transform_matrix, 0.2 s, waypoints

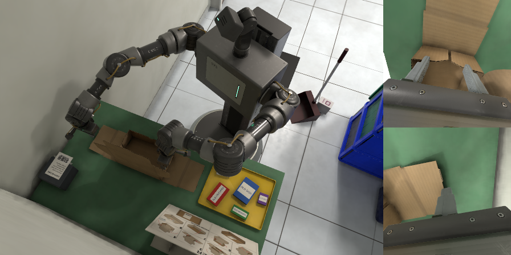R 684 -351 46, 0 0 -100, 37 -93 0, 0. L 520 23 86, 4 -9 -100, 93 37 0, 72. Base. Camera 745 413 1310, -31 -31 -90, -70 71 -1
right matrix: 0.930 0.367 0.001 0.684 0.367 -0.930 -0.005 -0.351 0.000 0.005 -1.000 0.046; gripper: 0.000
left matrix: -0.368 0.929 0.038 0.520 0.925 0.369 -0.091 0.023 -0.098 0.001 -0.995 0.086; gripper: 0.072
base: 0.000 0.000 0.000

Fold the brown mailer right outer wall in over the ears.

right matrix: 0.930 0.367 -0.001 0.689 0.367 -0.930 -0.003 -0.358 -0.002 0.003 -1.000 0.018; gripper: 0.001
left matrix: -0.368 0.929 0.035 0.521 0.926 0.369 -0.083 0.024 -0.090 0.002 -0.996 0.073; gripper: 0.073
